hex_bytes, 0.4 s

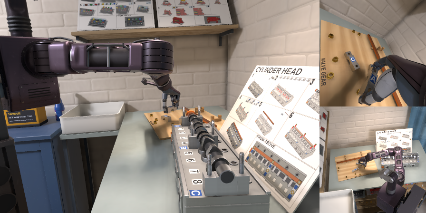R 36 207 926, 0 100 0, 61 0 80, 69, tips 12 0 105, 20 81 105, 5 82 105, -8 36 47, -18 35 43. Base. Camera 294, -1 21 98, 100 5 0

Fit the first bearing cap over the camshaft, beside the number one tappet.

7F88097BC800800800547800800800800800800800800800800800800800800800800800800
